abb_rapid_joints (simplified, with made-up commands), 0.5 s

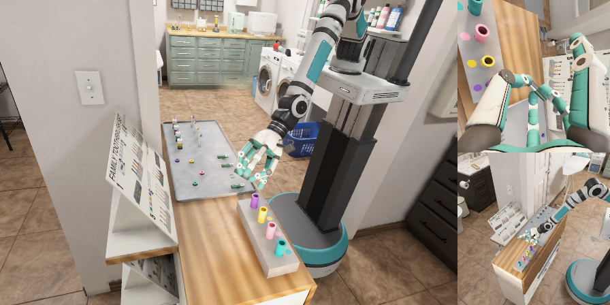R joints -32 52 92 32 -12 56, 710 378 179, 66 29 -70, 49 -86 11, 22, tips 0 -18 144, 89 -29 145, 12 15 146, -13 16 146, -89 -29 145. Torso joints 870. Base. Camera 1023 910 632, -36 -77 -53, -93 37 9
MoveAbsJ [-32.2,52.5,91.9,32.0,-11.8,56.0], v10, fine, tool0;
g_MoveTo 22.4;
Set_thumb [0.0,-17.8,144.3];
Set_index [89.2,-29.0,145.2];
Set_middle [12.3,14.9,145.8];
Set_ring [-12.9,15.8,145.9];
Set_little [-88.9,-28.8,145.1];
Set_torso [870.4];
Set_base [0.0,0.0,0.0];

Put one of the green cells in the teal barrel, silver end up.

MoveAbsJ [-41.8,56.6,89.6,43.2,-32.1,82.0], v200, fine, tool0;
g_MoveTo 6.4;
Set_thumb [0.0,-15.1,143.4];
Set_index [89.6,-29.0,144.9];
Set_middle [9.1,12.0,143.9];
Set_ring [-8.3,13.2,143.7];
Set_little [-89.7,-29.2,144.5];
Set_base [-0.1,0.0,0.0];
